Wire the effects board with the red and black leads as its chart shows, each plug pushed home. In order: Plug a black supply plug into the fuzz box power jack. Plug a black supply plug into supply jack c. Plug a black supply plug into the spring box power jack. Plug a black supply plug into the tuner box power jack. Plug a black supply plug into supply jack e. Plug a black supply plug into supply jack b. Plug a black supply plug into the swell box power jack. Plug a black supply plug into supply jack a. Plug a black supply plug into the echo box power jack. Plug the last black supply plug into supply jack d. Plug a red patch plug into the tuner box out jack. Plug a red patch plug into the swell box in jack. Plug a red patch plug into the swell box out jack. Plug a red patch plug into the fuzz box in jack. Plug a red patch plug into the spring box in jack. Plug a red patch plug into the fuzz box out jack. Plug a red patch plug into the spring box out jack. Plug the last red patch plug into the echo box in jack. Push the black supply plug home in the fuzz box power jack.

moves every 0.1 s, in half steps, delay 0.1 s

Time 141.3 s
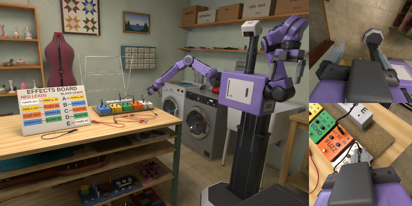C515 R480615718433573508512500599011e577523687 L637528463500600500450500587094e661485543

R501522502499506496500
R502514499498512494500
R502504499
R502502499
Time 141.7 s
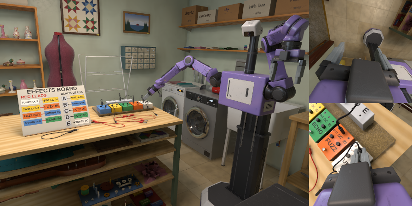C515 R480615718432573508511499599011e577523688 L637528463500600500450500587094e661485543

hold
hold
hold
hold
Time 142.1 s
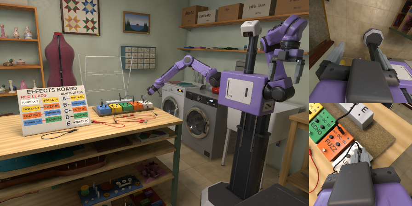C515 R480615718433574508512500599011e576522687 L636528464500600500450500587094e661485543

hold
R502502499499500496500
R502504499499502496500
R503510501501506502500
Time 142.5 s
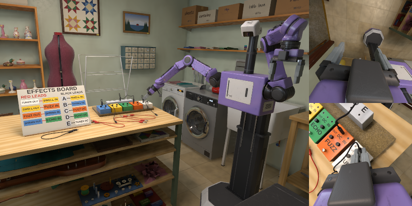C515 R480615718434575508512500599011e576522686 L636528464500600500450500587094e661485543

R503516501502508506500
R501520502499498496500e483510489
R497522503496484482500e453512455
R499524503497488486500e465508468
